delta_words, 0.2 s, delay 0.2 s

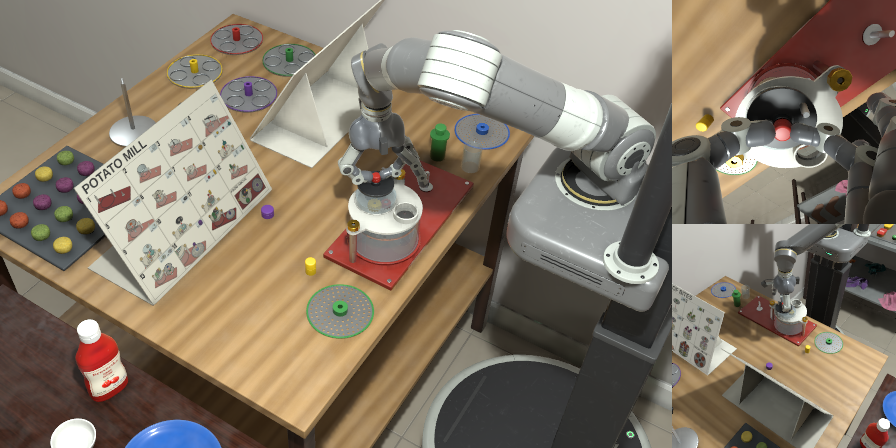R 88 1210 1301, 4 100 -1, 98 -3 22, 13, tips 0 -21 157, 30 96 175, 0 16 159, -30 95 176. Camera 1373, 0 72 69, 100 0 0

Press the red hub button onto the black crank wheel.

R right 1 down 13 away 1 tipaway 0 close 13t500511495i500499500m500481490r500500500
